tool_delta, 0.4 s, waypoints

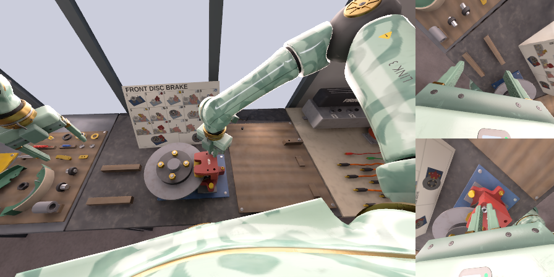R 21 464 269, 0 100 -1, 79 -1 -62, 12. L -439 358 228, 0 100 0, 72 0 69, 89. Base. Head -12 54. Camera 603, 0 81 59, 100 0 0

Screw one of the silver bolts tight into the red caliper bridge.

R499501501500499500515 L500500500
